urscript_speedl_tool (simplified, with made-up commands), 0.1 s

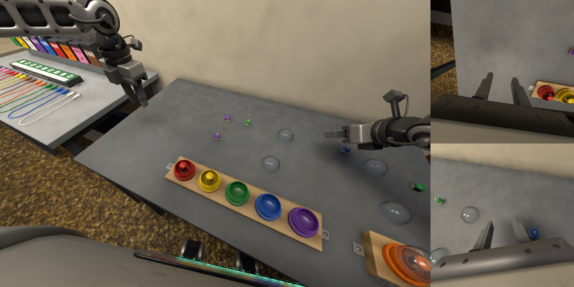R 398 344 325, -8 74 67, 99 0 12, 40. L -250 273 404, 0 100 0, 89 0 -46, 40. Base. Head 10 51. Camera 430, 0 77 63, 100 0 0

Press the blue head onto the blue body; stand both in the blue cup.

right: speedl(in_tool([0.032, 0.244, 0.056, -0.25, 0.15, 0.27]), a=5)
right: rq_move(162)
left: speedl(in_tool([0.000, 0.000, 0.000, 0.00, 0.00, 0.00]), a=5)
left: rq_move(163)
set_base([0.000, 0.000, 0.00])
set_head([0.00, 0.00])
